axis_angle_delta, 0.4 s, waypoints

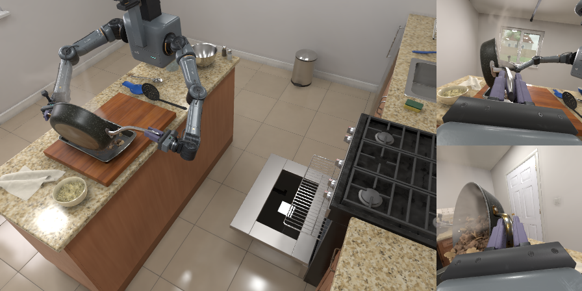R 755 -46 1182, 61 73 30, 76 -65 2, 19. L 595 450 1184, 14 -96 23, -99 -15 -4, 20. Base. Camera 1288 1261 2130, -59 -37 -72, -52 86 -2

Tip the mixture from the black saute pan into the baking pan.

right position: -0.8 -1.9 0.7; rotation: 0.39 -0.92 0.00 3.2; gripper: 0.0
left position: -0.5 -2.1 0.2; rotation: 0.22 -0.96 0.15 3.2; gripper: 0.1
base: 0.0 0.0 0.0
